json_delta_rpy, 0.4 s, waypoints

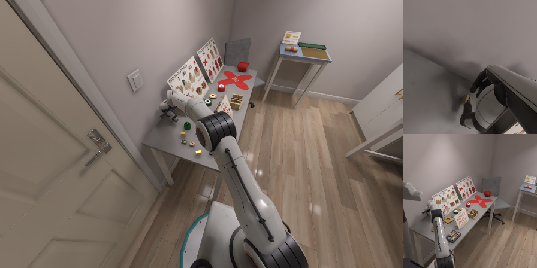R 626 622 24, 18 -9 -98, 38 92 -1, 19, tips 24 39 155, 24 95 156, 9 62 105, -14 57 94, -31 55 84. Base. Camera 15 184 721, 60 21 -77, 33 -95 0

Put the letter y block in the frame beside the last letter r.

{"arm": {"position": {"x": 0.8, "y": 0.4, "z": -9.2}, "rotation": {"roll": 0.5, "pitch": -0.5, "yaw": 0.1}, "thumb": {"thumb_x": 0.0, "thumb_y": -0.3, "thumb_z": 0.0}, "index": {"index_x": 0.0, "index_y": -0.5, "index_z": 0.2}, "middle": {"middle_x": 0.0, "middle_y": 0.1, "middle_z": -0.6}, "ring": {"ring_x": -0.1, "ring_y": 0.1, "ring_z": -0.3}, "little": {"little_x": 0.4, "little_y": 0.1, "little_z": 0.0}}, "base": {"forward": 0.0, "left": 0.1, "turn_left": 0.0}}
